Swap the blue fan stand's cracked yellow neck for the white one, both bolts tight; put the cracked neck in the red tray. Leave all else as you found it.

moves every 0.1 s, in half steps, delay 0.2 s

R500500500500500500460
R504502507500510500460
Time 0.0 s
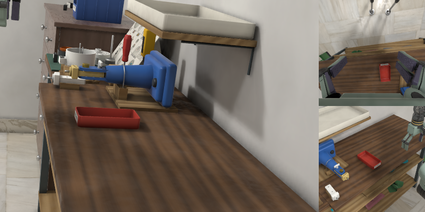C516 R412548561500600500487500599120e352524505

R510506522500528500460
R519510544500554500460e528480514
R528514564500582500460e560490518
R536518579500600500460e577492525
R537520582500606500460e574484533
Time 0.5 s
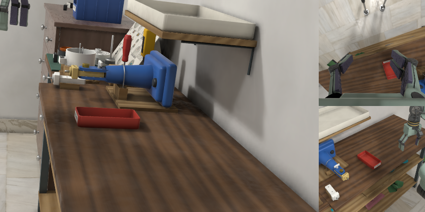C516 R415549568500600500515500599093e355521507

R537520585502608499465e573484538
R536520583502606499500e567482541
R537520582502608499500e572488545
R537518582499608498500e577498547
R537518585501608497500e579506550
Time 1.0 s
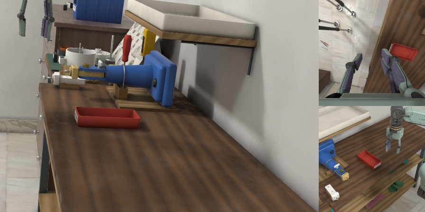C516 R425555590499600500590501543047e374517517

R537520585502608499500e577510554
R536520580502606499500e572516554
R538520584502610499500e570512562
R537520585501610497500e564510568
R537520585499610498500e562514569
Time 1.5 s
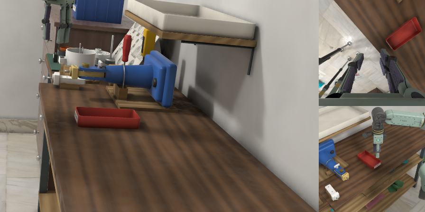C516 R435560612499600500586500448044e395518531

R537520585500608500500e555510573
R538520584502610499500e549510574
R538520584501610497500e540504574
R537520582501608497500e539512577
R537520582501608497500e531504579
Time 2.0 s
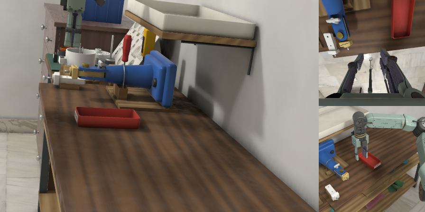C516 R444565635499600500503500400044e411520551

R537520582502606499500e528508581
R538518584501608497500e527514583
R537520582499606498500e520512584
R530516568502588499500
R521510548502564499500
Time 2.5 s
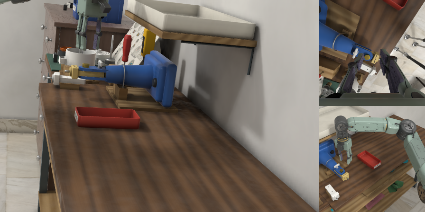C516 R454571657500600499418499443044e419523573

R513504525501538497500
R507502508
hold
hold
hold
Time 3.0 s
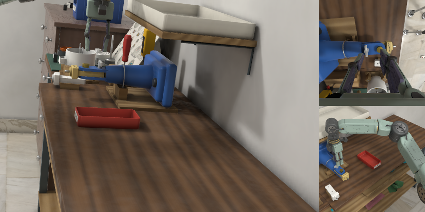C516 R458573666500600500402500480044e421523585

hold
R507506501500498500500
R515516503500494500500
R521528505500490500500
R522534504500490500500
R515536503
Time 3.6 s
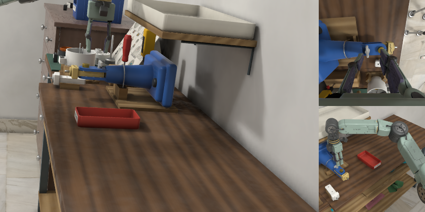C516 R460574666500600500402500478044e421524585

R506534503500498500500
R501526502
R500516500
R499508498
hold
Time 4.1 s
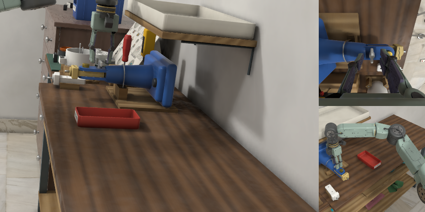C516 R463583667500600500404500473044e423529587

hold
R500500500500498500460
R500500500500498500460
R500500500500500500460
R500500500500500500460
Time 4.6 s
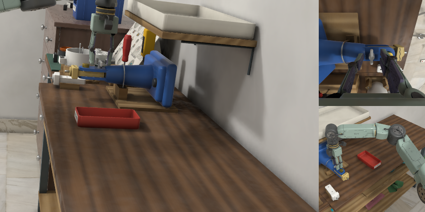C516 R463584667500600500404500473044e423529586

hold
hold
hold
R498498501
hold
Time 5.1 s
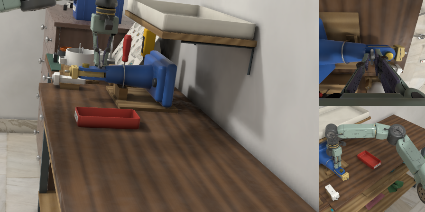C516 R463584667500600500404500473014e423529586

hold
R498498501500496500500
R498498501501466502500
R498498501501432502500
R497498499500416500500
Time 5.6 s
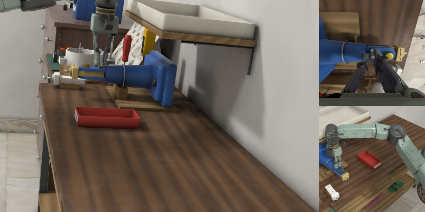C516 R463584667500600500404500472013e423529586

R497498499500410500500
R497498499500412500500
R497498499500416500500
R497498499500448500500
hold
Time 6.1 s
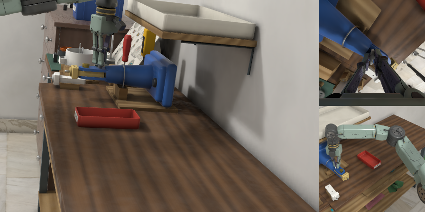C516 R463584667500600500445500416013e424532586

hold
hold
R499498498500500500531
hold
hold
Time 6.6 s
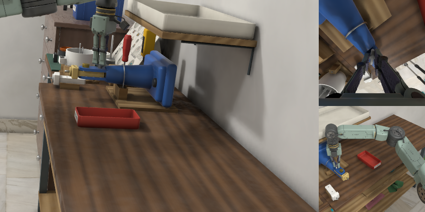C516 R463584667500600500466500406013e424533586

hold
hold
hold
hold
hold
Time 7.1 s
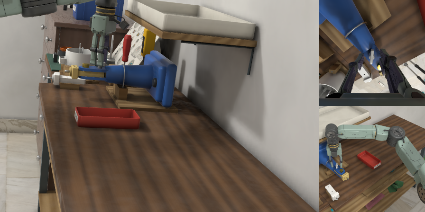C516 R463584667500600500466500406044e424533586

R486500496
R461500487
R452498474
R463498461
R491498455
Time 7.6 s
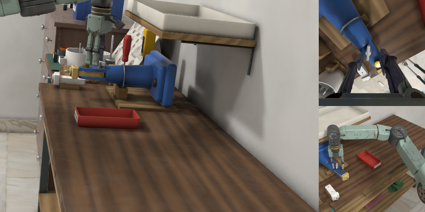C516 R458584665500600500466500406044e424532583

R519500456
R540500469
R551500486
R547500511
R532500535
